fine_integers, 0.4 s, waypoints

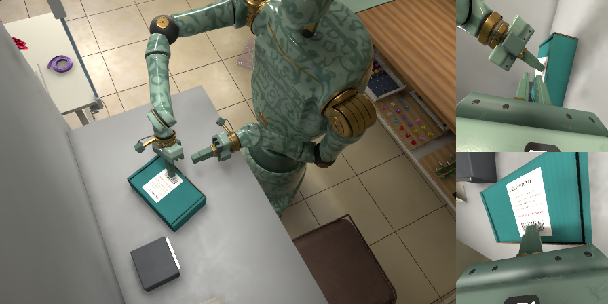R 550 33 84, 15 46 -87, 23 -88 -42, 0. L 461 38 115, 99 -9 -9, -8 3 -100, 12. Base. Camera 688 478 1117, -30 -36 -88, -85 51 8
55002,3283,8437,-26498,-2642,-2837,0,46094,3762,11539,-12106,13494,-12130,1228,0,0,0

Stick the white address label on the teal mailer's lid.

55051,3267,10981,-26539,-2651,-2784,30,46129,3754,11478,-12104,13509,-12138,1227,-6,-3,-4
